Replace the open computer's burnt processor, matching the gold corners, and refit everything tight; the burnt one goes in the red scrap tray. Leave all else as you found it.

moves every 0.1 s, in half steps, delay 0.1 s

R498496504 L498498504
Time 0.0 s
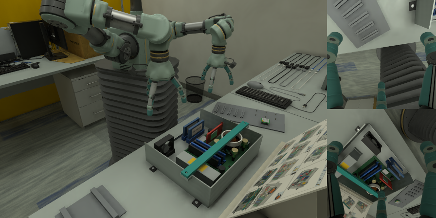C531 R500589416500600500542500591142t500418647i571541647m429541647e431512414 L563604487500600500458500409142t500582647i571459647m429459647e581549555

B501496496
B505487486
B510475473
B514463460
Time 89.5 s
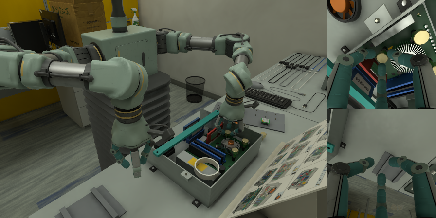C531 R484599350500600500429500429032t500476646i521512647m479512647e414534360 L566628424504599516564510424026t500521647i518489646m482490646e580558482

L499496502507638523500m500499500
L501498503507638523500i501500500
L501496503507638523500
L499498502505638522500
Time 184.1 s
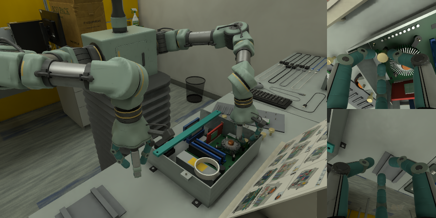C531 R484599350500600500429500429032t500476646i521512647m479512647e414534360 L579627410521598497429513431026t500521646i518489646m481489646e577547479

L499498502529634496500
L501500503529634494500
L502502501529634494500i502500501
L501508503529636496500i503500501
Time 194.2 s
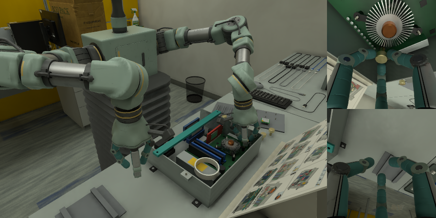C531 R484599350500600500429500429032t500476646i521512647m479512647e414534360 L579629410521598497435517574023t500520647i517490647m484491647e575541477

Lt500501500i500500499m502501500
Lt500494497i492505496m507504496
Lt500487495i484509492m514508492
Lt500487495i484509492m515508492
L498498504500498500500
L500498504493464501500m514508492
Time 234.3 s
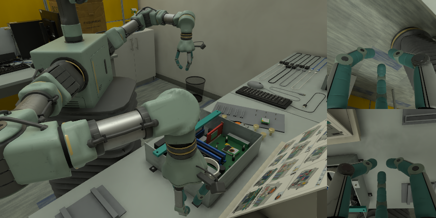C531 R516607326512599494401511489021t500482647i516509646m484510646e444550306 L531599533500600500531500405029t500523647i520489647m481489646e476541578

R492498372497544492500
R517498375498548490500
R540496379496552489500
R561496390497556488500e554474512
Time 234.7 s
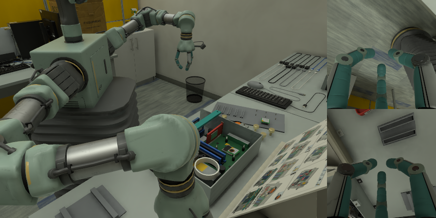C531 R515608304515598490402516515021t500482647i516509646m484510646e436555304 L531599533500600500531500405029t500523647i520489647m481489646e476541578

R577496399497556488500
R587494404498556486500
R590496408499554484500
R588510413499552484500
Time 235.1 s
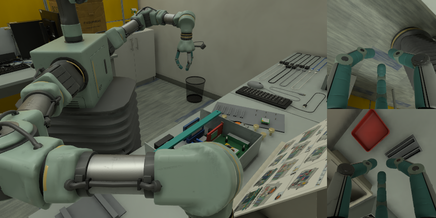C531 R528607286517597484414522546021t500482647i516509646m484510646e446551307 L531600533500600500531500405029t500523647i520489647m481489646e476541578

R581534423499546484500
R561562445499534488500
R534588470499520493500
R514590489
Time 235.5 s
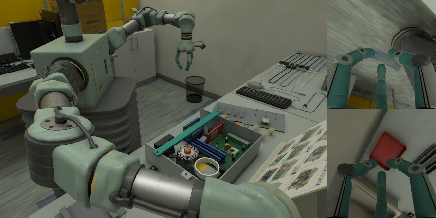C531 R540612273519596480429528565021t500482647i516509646m484510646e464552313 L531600533500600500531500405029t500523647i520489647m481489646e476541578

R503576499
R498546504
R498522504
hold
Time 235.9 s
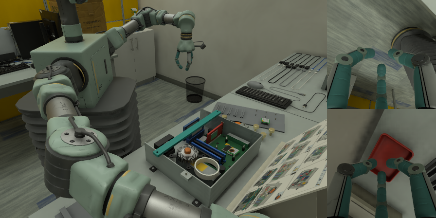C531 R542626272520596479432529568021t500482647i516509646m484510646e467559314 L531599533500600500531500405029t500523647i520489647m481489646e476541578

hold
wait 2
R496496503
R496490503t500495500i504502500m495502500
R496472503t500489500i509505500m490505500
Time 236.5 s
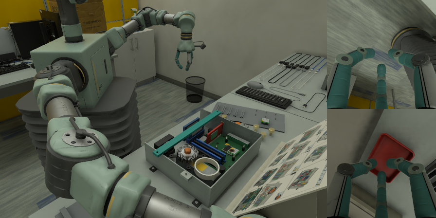C531 R543628272520596479432529567021t500482647i516509646m484510646e467560314 L531600533500600500531500405029t500523647i520489647m481489646e476541578

R496446503i509505500
R493412506500498500500
R485396513499494502500
R462412537498482504500
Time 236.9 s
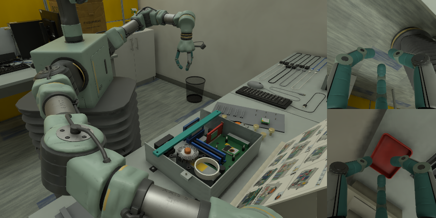C531 R542620272520596479432529567040t500471647i524514646m476514646e466557314 L531600533500600500531500405029t500523647i520489647m481489646e476541578

R437442563498468510500
R415472581497456512500
R405488592498450514500
R405496599498446514500
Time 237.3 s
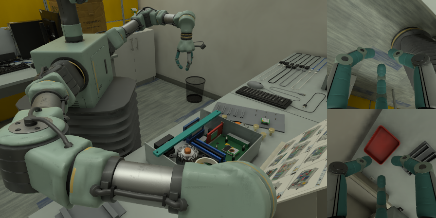C531 R534609281519596481421527555042t500471647i525515646m475515647e453551309 L531600533500600500531500405029t500523647i520489647m481489646e476541578

R408498605498446514500
R419498614498444513500
R434498621498446513500
R459498629498448513500
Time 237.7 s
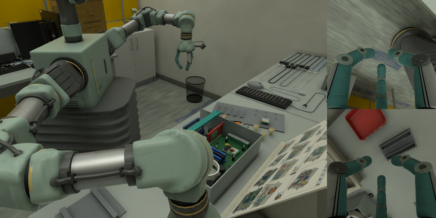C531 R520608296518597484407522531042t500471647i526515646m475515647e437555304 L531599533500600500531500405029t500523647i520489647m481489646e476541578

R483498634498450513500e528480507
R514498635499456511500e558460514
R536496630500462509500
R554498625501468507500
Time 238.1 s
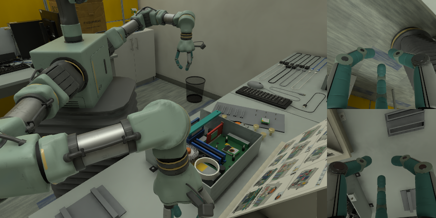C531 R514608321515598488401515497042t500471647i526515646m475515647e439553305 L531599533500600500531500405029t500523647i520489647m481489646e476541578

R565498619502472505500
R572498618503474504500
R576496616501474503500
R574496615501474503500
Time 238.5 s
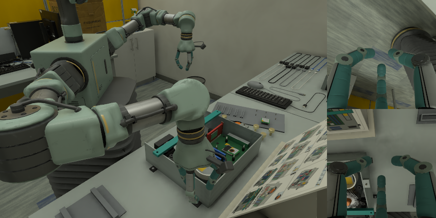C531 R525608342513599491403511479042t500471647i526515646m475515647e457545311 L531600533500600500531500405029t500523647i520489647m481489646e476541578

R574498615501476503500e610476572
R574498615501476503500e606480579
R574498615501476503500e605484587
R574496615501474503500
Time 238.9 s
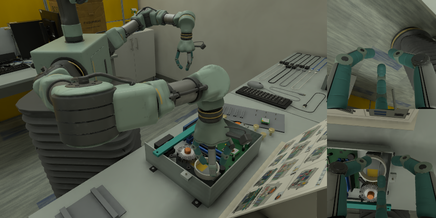C531 R537608359512599492406509467042t500471647i526515646m475515647e476541323 L531600534500600500531500405029t500523647i520489647m481489646e476541578

R574496615501474503500
R574498615502474501500
R574498615502476501500
R574498615502476501500
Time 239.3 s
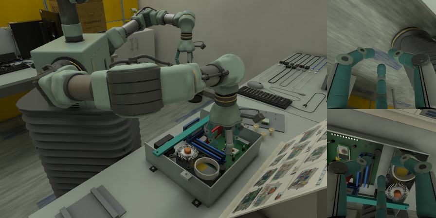C531 R552608382511599495413507451042t500471647i526515646m475515647e492539339 L531600534500600500531500405029t500523647i520489647m481489646e476541578

R573498612501476503500
R568510608501476503500
R562528598502478501500
R543562567
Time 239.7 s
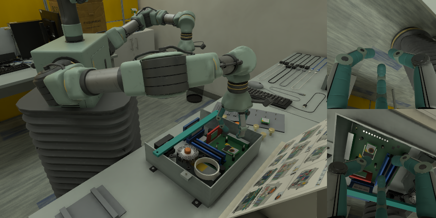C531 R565609401509600497421505439042t500471647i526515646m475515647e504541359 L531600534500600500531500405029t500523647i520489647m481489646e476541578

R523588535501492498500
R506590507
R498572499
R497540496
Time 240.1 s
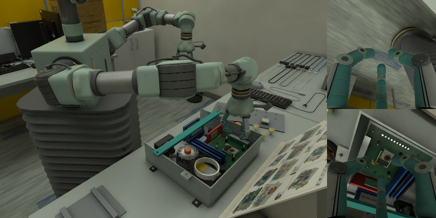C531 R571622411509600498425505434042t500471647i526515646m475515647e510550369 L531600534500600499531500405029t500523647i520489647m481489646e476541578

R496518498
hold
hold
hold
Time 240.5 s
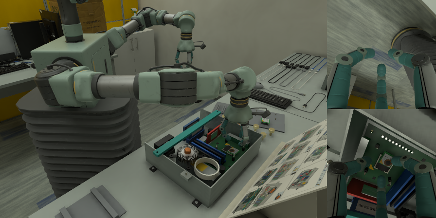C531 R571627411510600498425506434042t500471647i526515646m475515647e510553369 L531600534500600499531500405029t500523647i520489647m481489646e476541578

R498514495501498498500
R497528492
R497540492501498498500
R496538494
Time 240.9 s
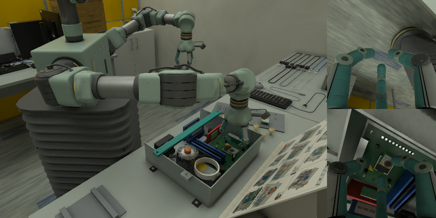C531 R571630410510599498426506433042t500471647i526515646m475515647e510555369 L531600534500600499531500405029t500523647i520489647m481489646e476541578

R497534496
R496526498
R498516499
hold
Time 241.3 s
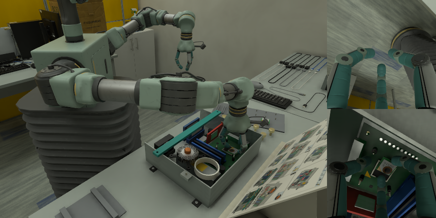C531 R571636409511599498426507433042t500471647i526515646m475515647e511559368 L531600534500600499531500405029t500523647i520489647m481489646e476541578

hold
hold
hold
Rt500506500i496498500m504498500
hold
